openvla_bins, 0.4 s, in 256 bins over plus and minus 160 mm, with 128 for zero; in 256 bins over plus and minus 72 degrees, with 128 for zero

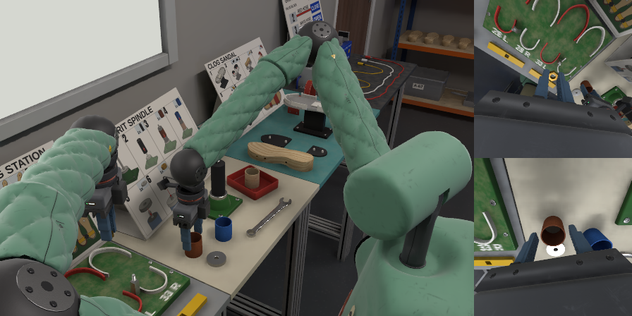R -113 202 1204, -1 87 50, 33 -47 82, 60. L -259 146 948, -1 87 50, 9 -50 86, 16. Camera 1681, 1 -86 -50

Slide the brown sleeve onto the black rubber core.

128 127 128 128 128 128 84 128 128 128 128 128 128 22
